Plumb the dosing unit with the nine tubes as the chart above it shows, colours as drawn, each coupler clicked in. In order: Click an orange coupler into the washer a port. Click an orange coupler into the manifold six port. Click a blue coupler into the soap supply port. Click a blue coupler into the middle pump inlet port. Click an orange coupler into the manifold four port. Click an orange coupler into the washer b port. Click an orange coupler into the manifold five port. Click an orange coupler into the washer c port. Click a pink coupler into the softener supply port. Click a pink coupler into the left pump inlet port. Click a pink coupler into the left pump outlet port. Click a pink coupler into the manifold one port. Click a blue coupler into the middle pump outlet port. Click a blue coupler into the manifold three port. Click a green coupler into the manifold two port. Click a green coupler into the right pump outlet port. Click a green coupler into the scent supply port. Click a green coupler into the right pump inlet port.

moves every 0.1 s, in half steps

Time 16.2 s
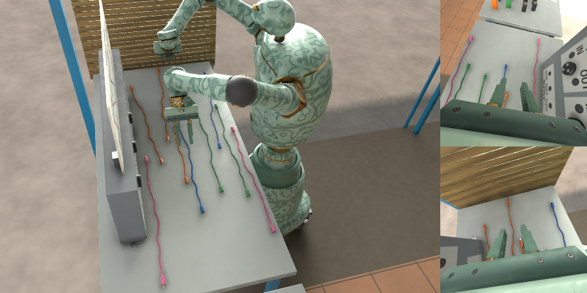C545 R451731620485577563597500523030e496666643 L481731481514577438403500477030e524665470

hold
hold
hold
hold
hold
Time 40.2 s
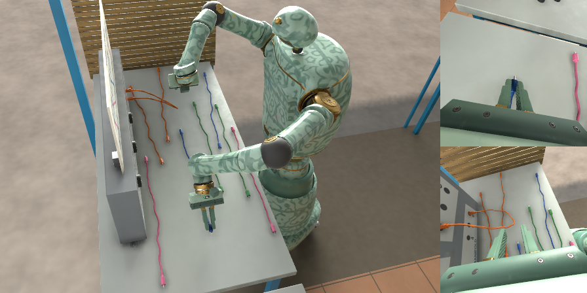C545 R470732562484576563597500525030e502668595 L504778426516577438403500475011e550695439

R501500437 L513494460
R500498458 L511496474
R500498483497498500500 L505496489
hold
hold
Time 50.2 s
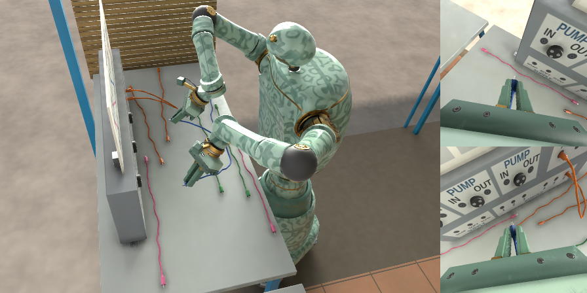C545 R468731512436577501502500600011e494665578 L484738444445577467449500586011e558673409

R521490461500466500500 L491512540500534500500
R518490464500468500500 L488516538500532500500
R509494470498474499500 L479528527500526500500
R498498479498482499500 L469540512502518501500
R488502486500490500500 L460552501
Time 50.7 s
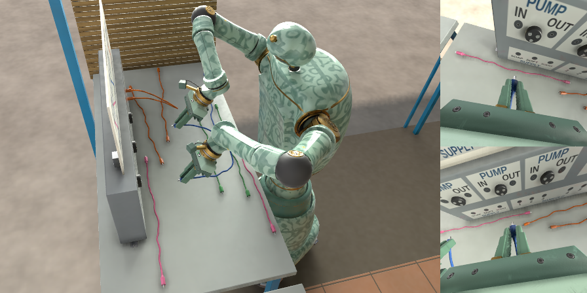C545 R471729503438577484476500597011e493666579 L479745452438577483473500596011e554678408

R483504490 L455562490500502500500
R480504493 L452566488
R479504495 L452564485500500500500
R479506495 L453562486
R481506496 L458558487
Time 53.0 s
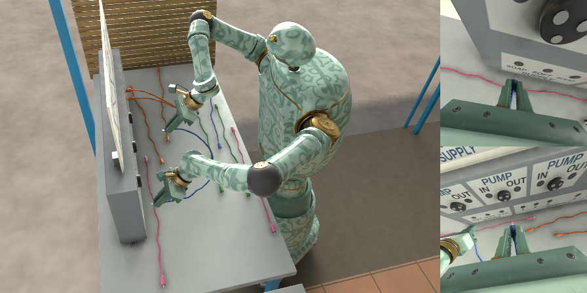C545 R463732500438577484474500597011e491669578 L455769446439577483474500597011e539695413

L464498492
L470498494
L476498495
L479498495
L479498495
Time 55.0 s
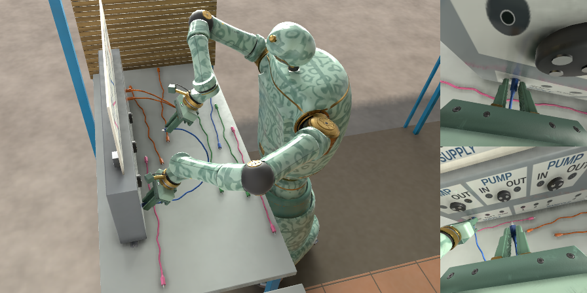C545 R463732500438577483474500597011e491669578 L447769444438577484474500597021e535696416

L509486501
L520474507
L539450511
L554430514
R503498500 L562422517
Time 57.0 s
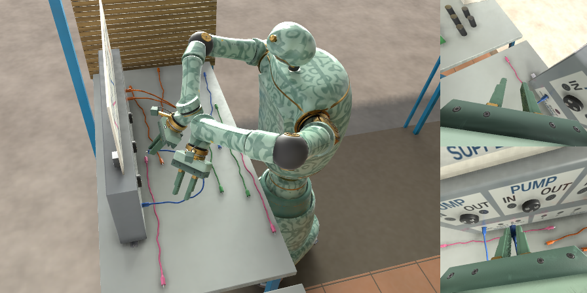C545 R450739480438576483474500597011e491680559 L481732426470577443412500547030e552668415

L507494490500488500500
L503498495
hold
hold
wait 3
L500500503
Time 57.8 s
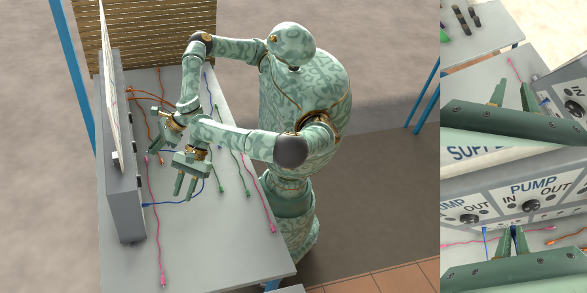C545 R450739480438576483474500597011e491680559 L481732425472577442410500543030e552668415

hold
L500498503
hold
hold
R487500501
R471502499
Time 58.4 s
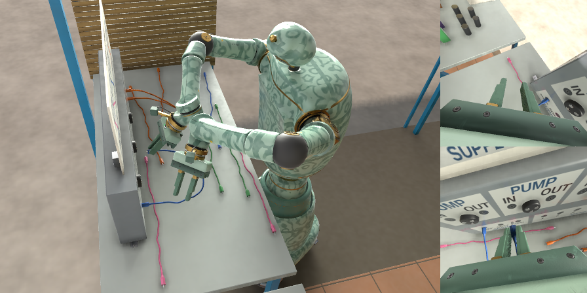C545 R449739480438576483474500597011e491681559 L481732425472577442410500543030e552668415

R466504496 L502500501
R469502495500502500500
R472498495
R477498494
R479500495
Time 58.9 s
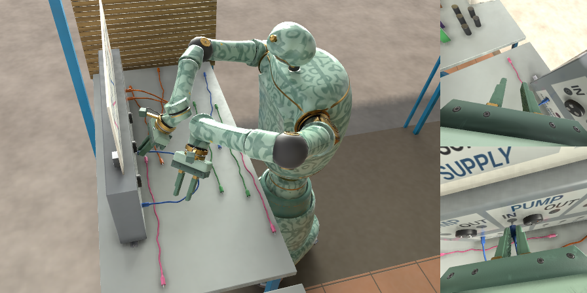C545 R440740478438577484475500597011e491684556 L481732425472577442410500544030e552668415

R479498495
R477498494
R470500491
R465500490
R461500489
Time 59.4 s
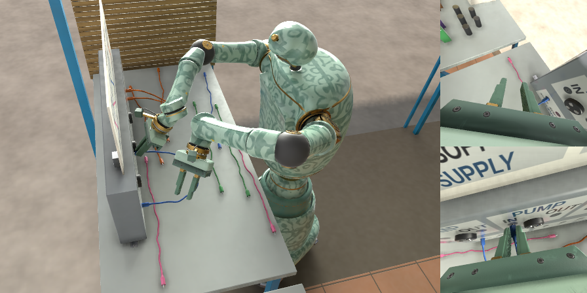C545 R439739478440579486476499597011e492686554 L482731426472576442410500544030e552668416

R461500489495498507500
R471500492
R488500496e492504514
R504500501497498508500
R509500501
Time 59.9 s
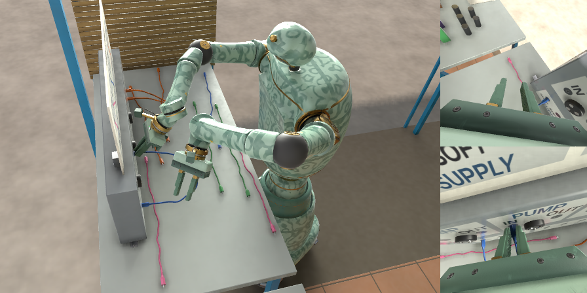C545 R438740478438577484475500597011e491686555 L481732425472577442410500544030e552668415

hold
hold
hold
R504498501500500500510
R503498500
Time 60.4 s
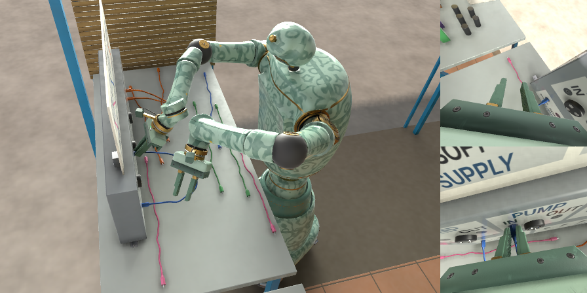C545 R438740478437576484475500597021e491686556 L481732425472577442410500543030e552668415

R510486503 L504498505500496500500
R519476508 L504498512500490500500
R525466527501504498500 L504500522500482500500
R528462550501508498500 L505500528500474500500
R520472576500516500503 L507498532500470500500
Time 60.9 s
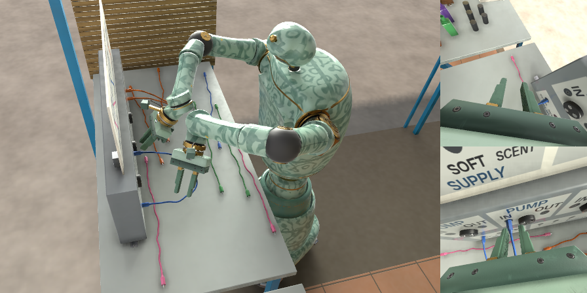C545 R443733483437577486478500597021e491679561 L482732429480577439405500531030e547667420

R506486595500522500500 L507498535498468499500
R498496606500524500500 L507500535498468499500
R497500611501526498500 L506500536500470500500
R498502614501526498500 L507500535500468500500
R495500614500526500500 L509500536500468500500
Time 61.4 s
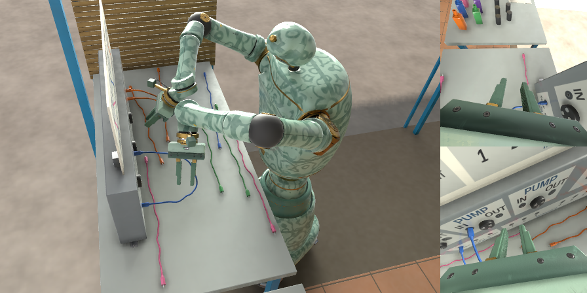C545 R444731511436577499499500600024e490671581 L484732439499577436400500501030e537666431

R495500614500526500503e501492577 L509500536500470500500
R496502615501526498500 L506498536500468500500
R496502613501526498500 L506500536500468500500
R496500613501528498500 L508500537500470500500
R498500614503528500500 L509500536500470500500
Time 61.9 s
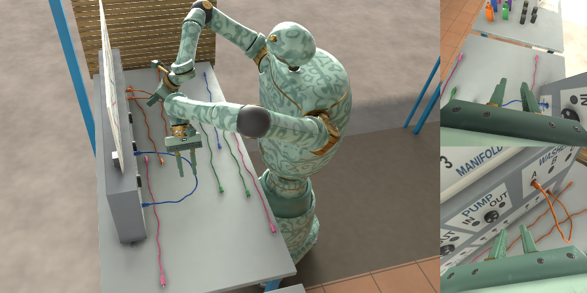C545 R442732542438577514523501597027e492669602 L485732449518577438404500472030e530667441

R498500614502526501500 L509500536500468500500
R497500608500526500503 L507500535500470500500
R498502599501524498500 L506498533500472500500
R500500576503518500500 L504498525500478500500
R500498549502512501500 L504500515500486500500
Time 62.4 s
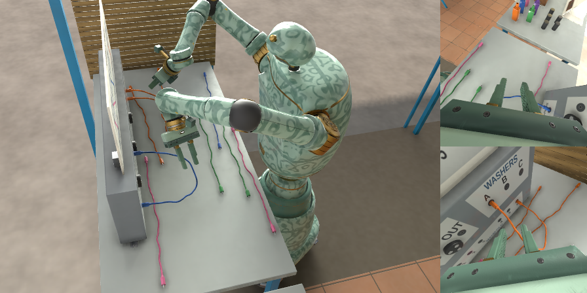C545 R442732569442577527543500590030e498669619 L487732458534577445415500447030e525669449

R501498523
L502500501
R500500500
R500500500
hold
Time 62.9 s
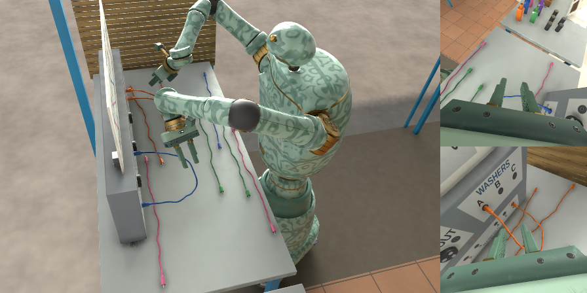C545 R442732572443577529545500589030e498670620 L487732459535577446417500445030e525670449

hold
B500497497
B502487490
B503473479
B504461470
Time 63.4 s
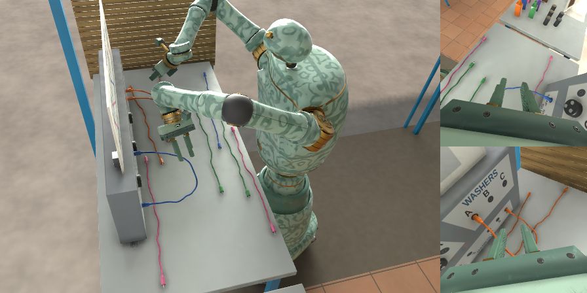C545 R441732581443576531548499588030e499670628 L483733466534577446415500448030e520670457

B505453463
B505449460
B504450461
B504456466
B504466473
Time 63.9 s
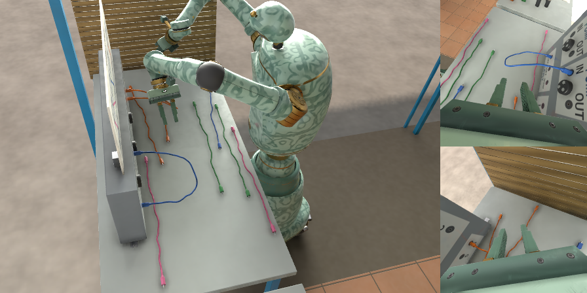C545 R441733632449577539561500579030e505670666 L465732513525576441408500461030e502670493

B503478483
B501491493
hold
hold
hold
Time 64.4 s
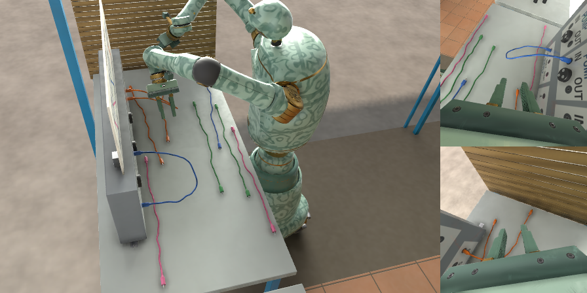C545 R442732637450576540562500578030e507670674 L463732517524577440407500463030e498670501

hold
R486508502 L504514501
R470516498499500502503 L508536496500498500500
R444528499 L503562495
R423542501496500502500 L499584494500498500500
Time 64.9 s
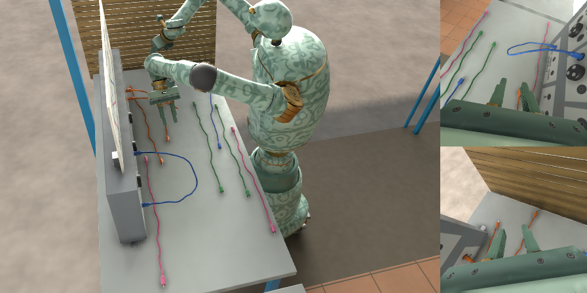C545 R435736638450577540563501578033e503673672 L464740517524577440407500462030e496674499

R414552503495500504500 L486594492500496500500
R414556500497500505500 L474598491
R424566497497498505500 L465596490500498500500
R436578494497498505500 L464592489500498503500
R448588490497500505500 L470572491500498503500
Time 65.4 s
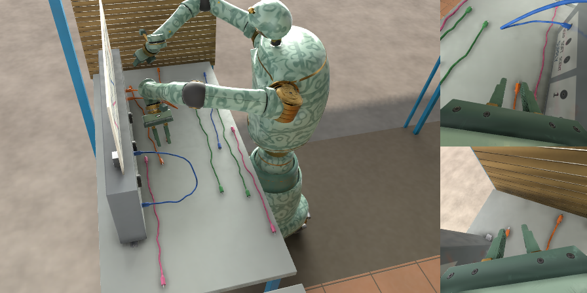C545 R412756638448577537563505578033e492687663 L456769515526576441409500459030e490694502

R456592486495500504500 L479550492
R465580487495498504500 L490526497
R473564490
R485538494
R492516497499500502500 L500498500
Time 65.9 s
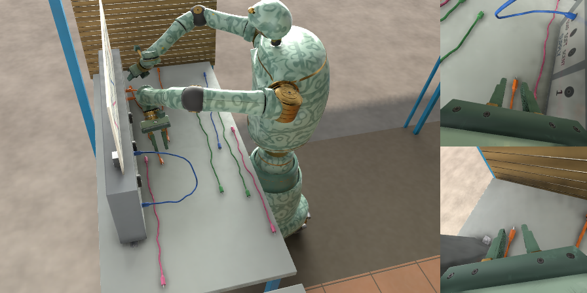C545 R404774636446577535563508578033e486701656 L454774514526577441409500459030e489700504

hold
hold
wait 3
L502498497
hold
hold
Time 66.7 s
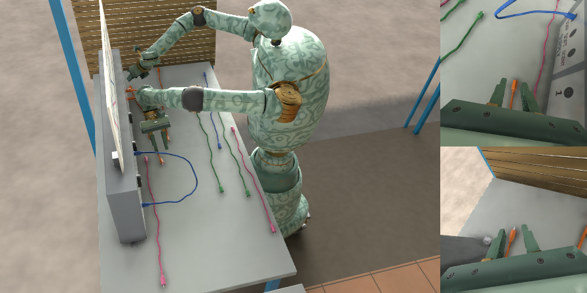C545 R404774636446577535563508578033e486702656 L454773514526577441409500459030e489700504

hold
R505504496500508500509
R507510493501516498519
R510516490505526496500
R513520485506534495507
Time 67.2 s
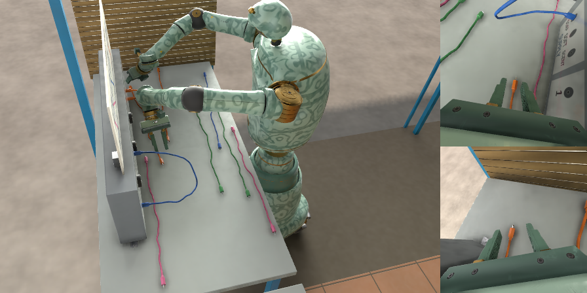C545 R405776634452577542571506570052e484703650 L454773514526577441409500459030e489700504

R514520483506536495500
R515522486505534493500
R513526489503526495500
R507528493502516497500
R504528498501508498500
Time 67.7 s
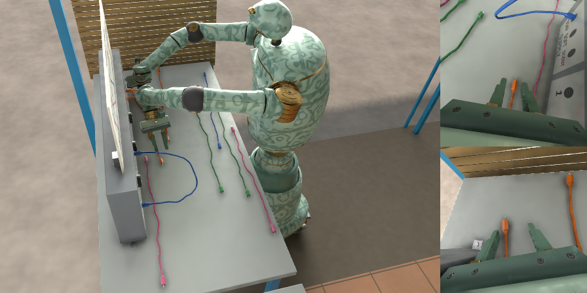C545 R408783631469577556588501548059e481711634 L454773514526577441409500459030e489700504

R502524501500502500490
R509516501
R518508506503500500490
R527502507
R531500508503498500492
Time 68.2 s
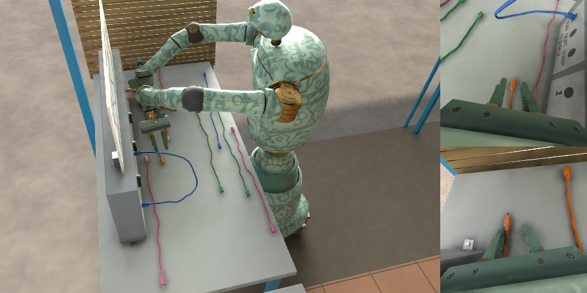C545 R411787631470577556588501547041e482711637 L454773514526577441409500459030e489700504

R531498508
R531496508
R528486505
R518474506502502501500
R501458513500508500500
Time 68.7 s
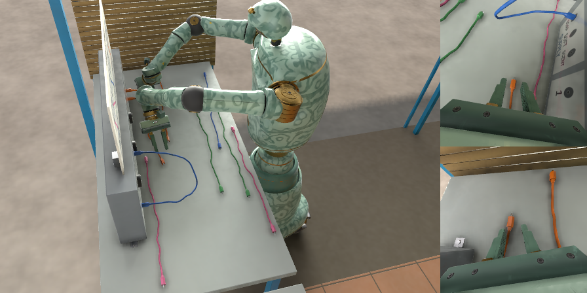C545 R419784633469577556588501548033e482706643 L454773514526577441409500459030e489700504

R484448518500516500500
R479456519501516498500
R480468518501514498500 L500500500
R489482512500510500500
hold
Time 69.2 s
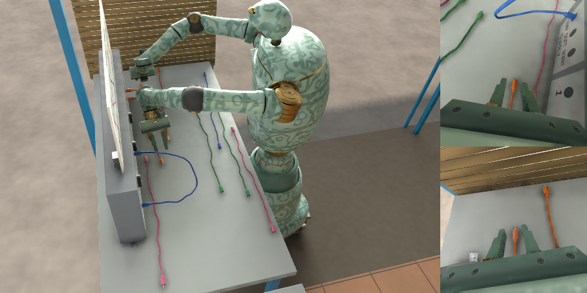C545 R414774638477577560593500536033e482702641 L453774514526577441409500459030e489700504

hold
hold
R500500500
L502498497
L506498492
L508498489500502500500
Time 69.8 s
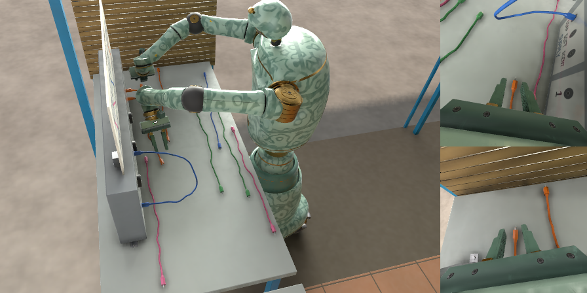C545 R414775638477577560593500536033e482703641 L454773513526577441409500459030e489699503

L508500489
L506500492
hold
hold
hold
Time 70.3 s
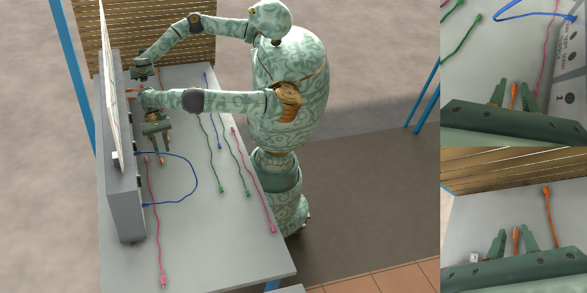C545 R414775638477577560593500536033e482703641 L455774511526577441408500460030e489699501

R500510500500504500497 L497510498
R498524499500506500500 L492522497
R498534499500508500500 L491534496
R497538500500508500500 L492538494
R500534500 L495536497500500500500
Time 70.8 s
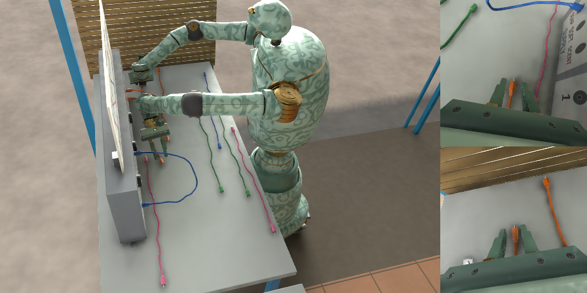C545 R414783638481577561595500530030e481709636 L453781510526576441408500460030e488704503

R501528498 L498528499
R500520500 L502520501
R500514500 L502514501
L500508500
hold
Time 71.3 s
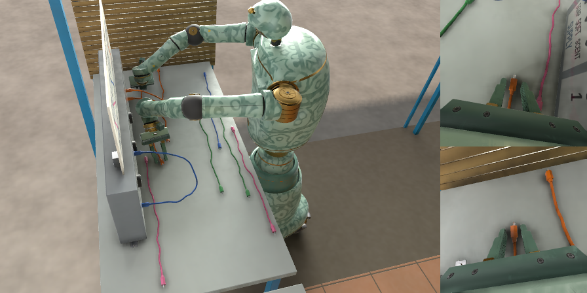C545 R413787638481577561595500530030e482713635 L452786510526576441408500460030e488709504

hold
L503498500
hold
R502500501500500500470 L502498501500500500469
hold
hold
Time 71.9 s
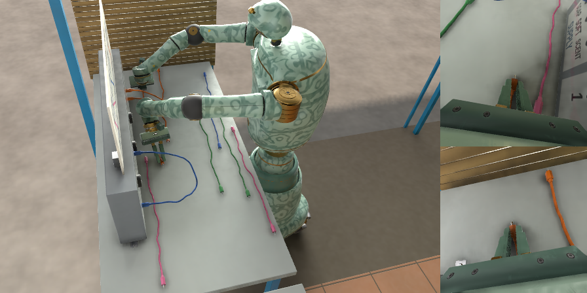C545 R414787638481577561595500530012e482713635 L453786510526576441408500460011e488709504

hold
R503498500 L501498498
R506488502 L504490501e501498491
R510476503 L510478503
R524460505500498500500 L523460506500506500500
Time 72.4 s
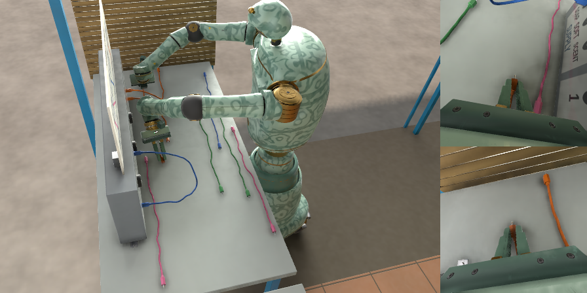C545 R415785638480577561595500530012e482711637 L454784510526576441408500460011e488707502

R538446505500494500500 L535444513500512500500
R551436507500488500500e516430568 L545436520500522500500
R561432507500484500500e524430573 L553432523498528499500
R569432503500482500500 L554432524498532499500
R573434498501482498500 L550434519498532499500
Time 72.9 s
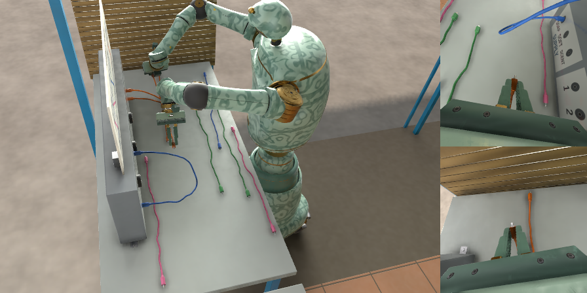C545 R430766639471576557590501544012e487692654 L467765516509576436401499485011e491690496

R575438485501482498500 L540438509500530497500
R577440474501480498500 L530442499500526497500
R580444466501480498500 L523444492498524499500
R584444462501480498500 L520444490500524500500
R584444462501480498500 L518446488500522500500
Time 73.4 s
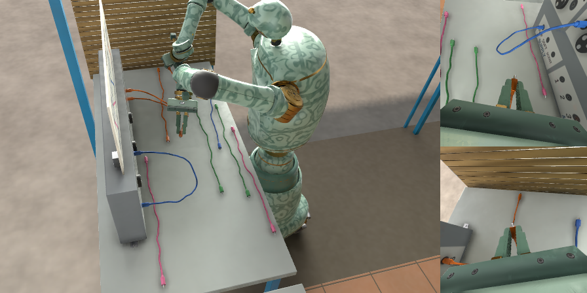C545 R452751630460576551579501561011e495676661 L474750515493576435400500510011e498675491

R582444460500478497500 L518446488498522499500
R582444460500478497500 L517446490498522499500
R579446461501478498500 L515446493500522500500e532464476
R560452467501478498500 L509456501500524500500
R536462474501474498500 L501468513498526499500
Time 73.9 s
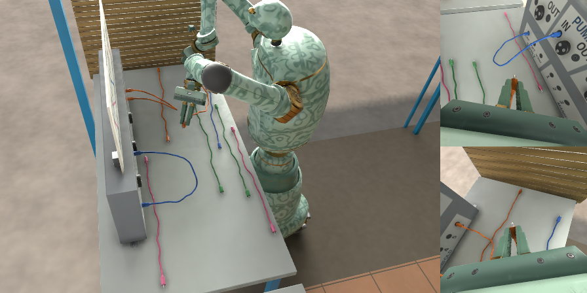C545 R471737620450576541564500577011e503664662 L477737514479576438405500532011e506664485

R505474486500470500500 L486482534498530499500
R477484494498466499500 L474494550500534500500
R461492499498466499500 L468502558502538501500
R456492500500464500500 L469504561502538501500
R458492500500464500500 L469504561502538501500
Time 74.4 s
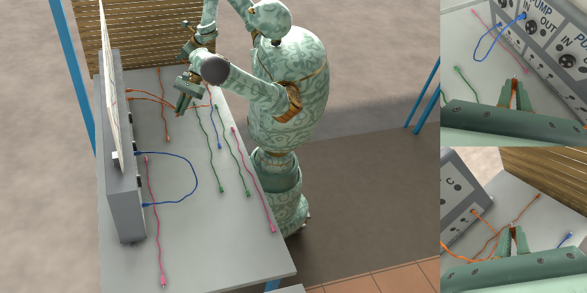C545 R463733619440577523536500593011e509665671 L470736528460575448421501561011e505662492

R460492501499464502500 L469504561502538501500
R460492501499464502500 L469506561500538500500
R458492500500464500500 L470506562500538500500
R458492500500466500500 L471504561502538501500
R458492500500466500500 L471504561502538501500
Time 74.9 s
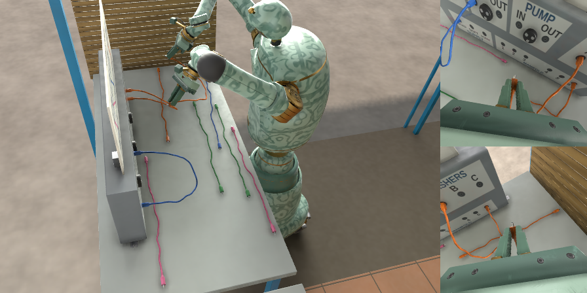C545 R452731619436577504506500600011e513672682 L462737543445575463445501583011e502664499

R460492498500464500500 L470504562502538501500e486518512
R461494499500466500500 L470506560500536500500e485522511
R466494500499472502500 L468520548501530498500
R471496499499478502500 L464534533503522500500
R476498495500486500500 L459554513502514501500
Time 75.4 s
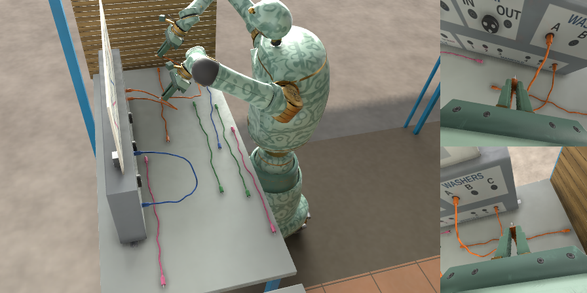C545 R442730619437577485476500597011e515678687 L452743558437576482473500596011e498671503

R482502494 L455572498
R482504494 L451578490500502500500
R483504496 L453576491
R483502496 L452566502
R482502494 L452554515
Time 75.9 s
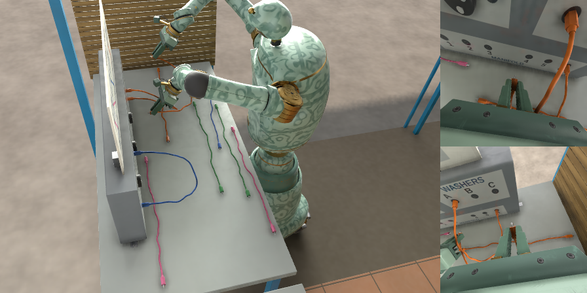C545 R436731618438577485475500597011e512678685 L438763558437576483475501597011e491686505

R482504494 L454542524
R483504496 L457532529
R488502496 L468522524
R492500497 L481512516
L491506506
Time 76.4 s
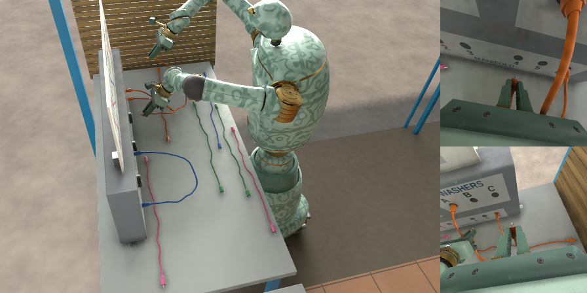C545 R432732617438577485475500597011e509679682 L429770564437576483475501597011e489695514

hold
hold
hold
L486496495
L471494492
L468496490
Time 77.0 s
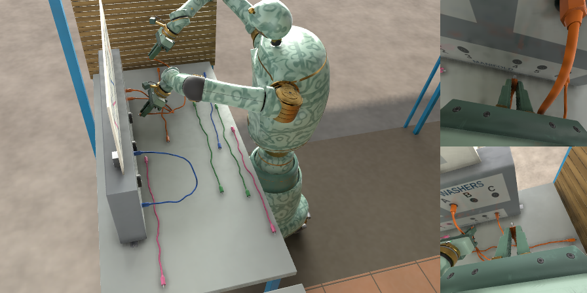C545 R433732617438577485476500597011e509679682 L426769563437576483475501597011e489696514

L467498488502498501500
L470498491
L474496491
L477496494
L479498495
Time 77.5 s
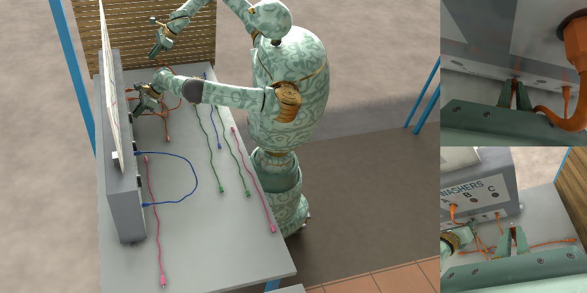C545 R433732617438577485476500597011e509679682 L418769561437576483474500597011e489699514

L476500493500500500500
L468500490
L464500489
L462500488
hold
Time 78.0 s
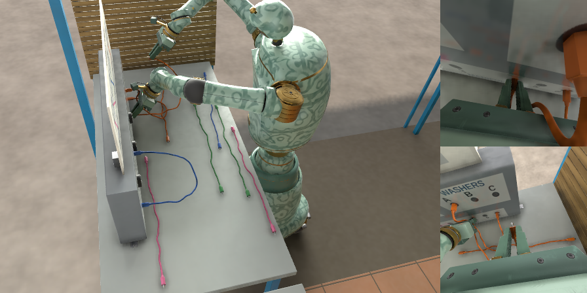C545 R434732617437576485476500597011e509679682 L417769561439577483474501597011e489700515

L470500491
L486500495
L503500500
L507500500
hold
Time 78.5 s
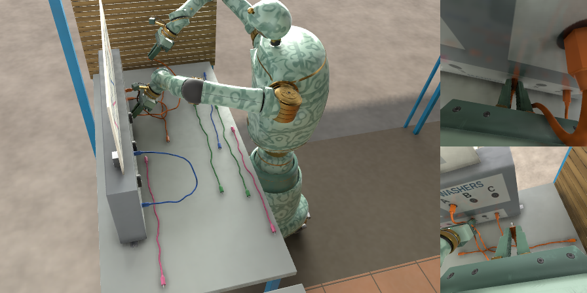C545 R432732617438577485475500597011e509679682 L417769561437576483475500597011e488699514

hold
hold
hold
L503498500500500500510
L502496501
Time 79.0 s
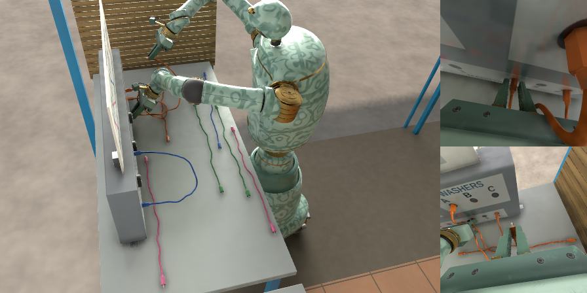C545 R432732617438577485476500597011e509679682 L417769561436575484475500597021e489699514

L510486503
L523472506
L540450509
L556432515e510444490
R502498497 L566422518e514440488
